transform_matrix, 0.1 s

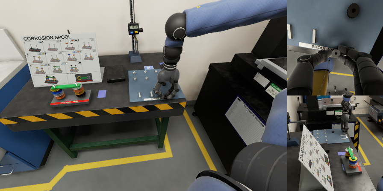R 571 -346 31, 0 1 -100, -14 -99 -1, 16, tips 0 -20 176, 15 18 177, -15 19 178. Base. Camera 131 -38 531, 67 -27 -69, -38 -93 0
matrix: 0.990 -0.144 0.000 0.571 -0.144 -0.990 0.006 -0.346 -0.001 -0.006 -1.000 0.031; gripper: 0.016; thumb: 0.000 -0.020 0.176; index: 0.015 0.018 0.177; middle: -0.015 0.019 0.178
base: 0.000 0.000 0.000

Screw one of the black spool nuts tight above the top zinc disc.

matrix: 0.993 -0.118 0.000 0.575 -0.118 -0.993 0.008 -0.336 -0.001 -0.007 -1.000 0.054; gripper: 0.001; thumb: 0.000 -0.011 0.172; index: 0.015 0.011 0.175; middle: -0.015 0.011 0.175
